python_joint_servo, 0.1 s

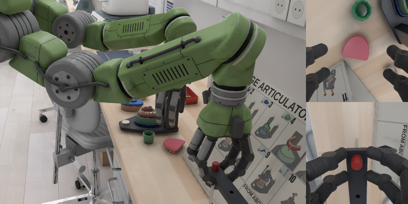R joints 34 -6 59 64 110 159 77, 438 -436 1010, 0 0 -100, 100 -1 0, 21, tips 18 -19 145, 18 19 145, -18 19 145, -18 -19 145. L joints -36 5 53 46 131 133 42, 468 -87 961, -1 2 -100, 58 81 1, 77, tips 19 46 147, 18 -46 146, -18 -47 146, -18 46 146. Torso joints 812. Base. Camera 150 -924 1396, 27 87 -41, 96 -28 4
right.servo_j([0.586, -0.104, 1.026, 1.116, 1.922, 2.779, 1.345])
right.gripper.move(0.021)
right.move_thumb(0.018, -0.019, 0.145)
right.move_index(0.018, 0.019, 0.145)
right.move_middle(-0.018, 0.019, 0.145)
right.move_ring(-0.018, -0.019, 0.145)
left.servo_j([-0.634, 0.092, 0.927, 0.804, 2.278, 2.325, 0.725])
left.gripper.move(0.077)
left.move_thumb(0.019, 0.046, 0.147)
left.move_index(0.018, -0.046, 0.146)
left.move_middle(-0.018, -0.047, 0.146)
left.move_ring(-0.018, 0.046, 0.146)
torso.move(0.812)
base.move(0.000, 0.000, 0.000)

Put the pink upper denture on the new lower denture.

right.servo_j([0.585, -0.113, 1.030, 1.123, 1.919, 2.778, 1.345])
right.gripper.move(0.006)
right.move_thumb(0.018, 0.003, 0.135)
right.move_index(0.019, -0.014, 0.128)
right.move_middle(-0.017, -0.016, 0.125)
right.move_ring(-0.017, 0.016, 0.125)
left.servo_j([-0.634, 0.168, 0.804, 0.744, 2.409, 2.122, 0.712])
left.gripper.move(0.076)
left.move_index(0.018, -0.047, 0.146)
torso.move(0.813)
